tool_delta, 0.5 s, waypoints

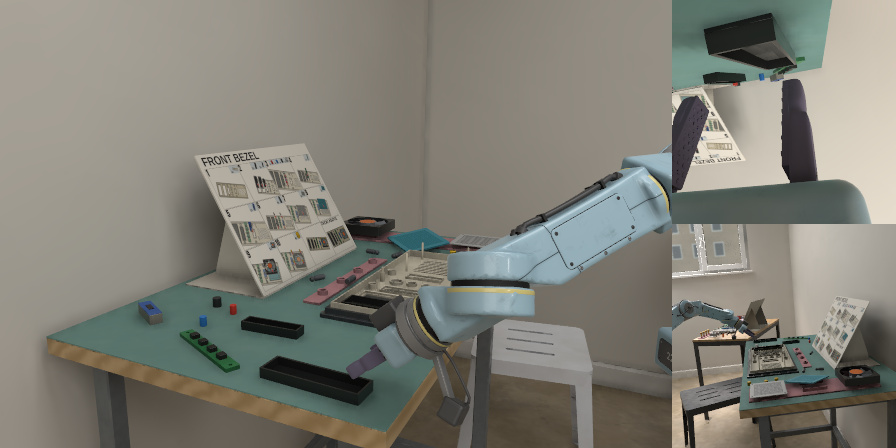R 27 300 604, -67 65 37, -49 -1 -87, 55. Base. Camera 352, 0 21 98, 100 0 0

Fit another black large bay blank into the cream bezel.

R521503505500447500500
